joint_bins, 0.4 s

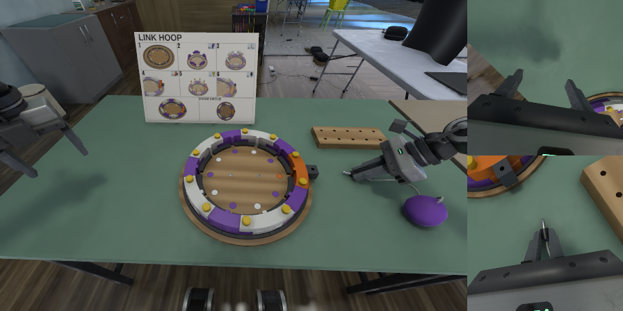R joints 102 76 -125 93 -51 53 -77, 431 -341 18, 16 55 -82, 96 -28 0, 15. L joints 130 82 -125 113 -83 93 73, 361 391 130, 0 0 -100, 69 -72 0, 83. Torso joints 343. Base. Head 2 47. Camera 120 2 415, 68 2 -73, 3 -100 0

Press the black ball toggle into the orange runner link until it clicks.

153 114 140 169 45 160 214 1 127 128 127 128 127 127 128 192 130 128 128 128 128 128
